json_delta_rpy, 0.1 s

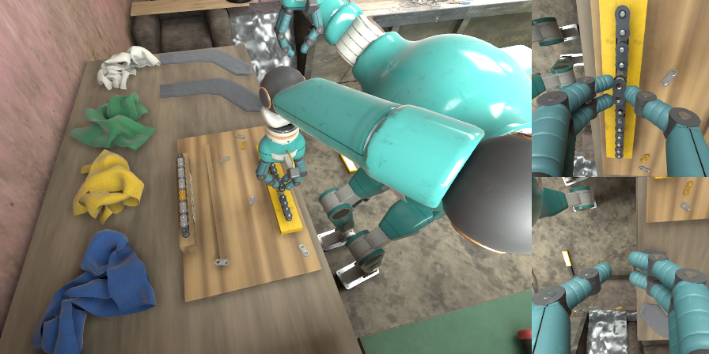R 289 -232 229, 0 0 -100, 99 -17 0, 18, tips 0 -18 145, 12 17 146, -12 17 147. L 432 14 68, -3 1 -100, 98 -18 -3, 9, tips 0 12 145, 12 -14 146, -12 -14 147. Base. Camera 601 334 550, -23 -57 -79, -93 38 1

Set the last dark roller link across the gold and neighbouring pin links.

{"left": {"position": {"x": 0.8, "y": -0.6, "z": -0.7}, "rotation": {"roll": 0.2, "pitch": 0.4, "yaw": -0.3}, "grip": 0.00}}
